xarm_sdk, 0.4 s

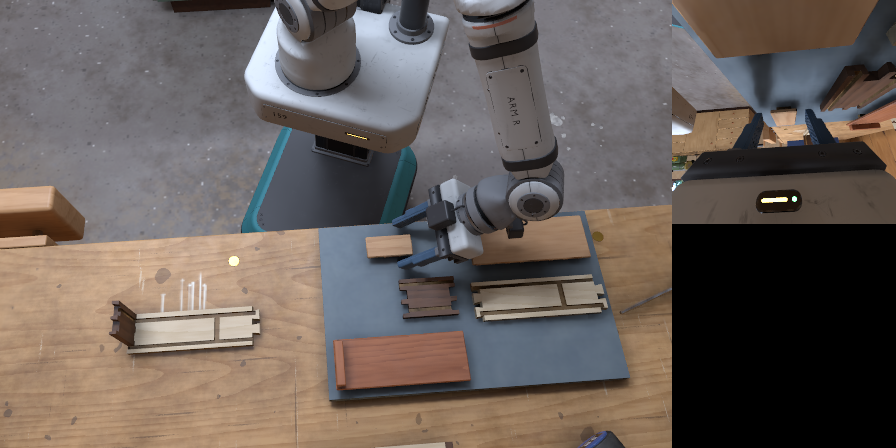R 394 255 42, 27 -65 -71, 93 38 1, 60. Camera 745 256 869, -39 -13 -91, -30 95 0
arm.set_servo_cartesian([394.3, 254.7, 42.2, 179.4, 44.7, 111.7])
arm.set_gripper_position(464)

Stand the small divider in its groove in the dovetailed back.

arm.set_servo_cartesian([394.9, 253.0, 39.2, 179.3, 44.7, 111.6])
